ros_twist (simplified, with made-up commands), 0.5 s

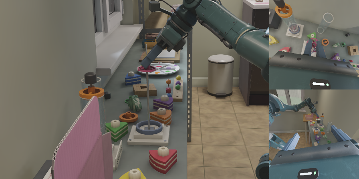R 468 -146 305, -7 99 -7, 95 9 30, 110. L 483 397 228, 64 17 -75, 27 -96 0, 16. Camera 115 1322 483, 38 -87 -32, -92 -39 -4

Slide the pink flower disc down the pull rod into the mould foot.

right_twist: {linear: {x: 0.000, y: 0.000, z: 0.000}, angular: {x: 0.00, y: 0.00, z: 0.00}}
right_gripper: {position: 0.110}
left_twist: {linear: {x: -0.002, y: -0.002, z: -0.174}, angular: {x: 0.00, y: 0.00, z: 0.00}}
left_gripper: {position: 0.009}
